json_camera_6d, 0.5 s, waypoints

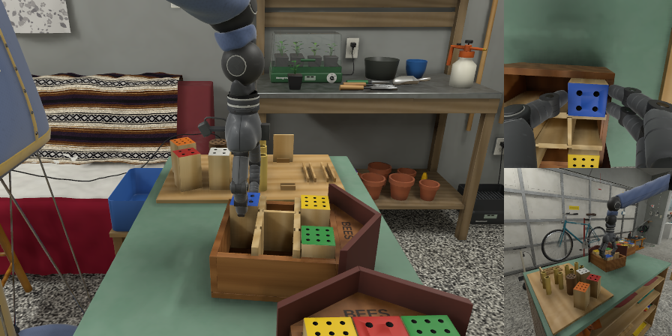R -16 57 826, 0 92 38, 11 -38 92, 59, tips 0 -42 176, 15 40 178, -15 40 178. Base. Camera 1319, 0 -92 -38
{"arm": {"position": [-0.016, 0.057, 0.826], "rotation": [-0.994, -0.040, 0.101, 0.109, -0.383, 0.918], "gripper": 0.059, "thumb": [0.000, -0.042, 0.176], "index": [0.015, 0.040, 0.178], "middle": [-0.015, 0.040, 0.178]}, "base": [0.000, 0.000, 0.000]}

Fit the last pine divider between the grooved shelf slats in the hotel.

{"arm": {"position": [-0.016, 0.050, 0.823], "rotation": [-0.994, -0.040, 0.101, 0.109, -0.383, 0.917], "gripper": 0.065, "thumb": [0.000, -0.045, 0.176], "index": [0.015, 0.043, 0.178], "middle": [-0.015, 0.043, 0.178]}, "base": [0.000, 0.000, 0.000]}
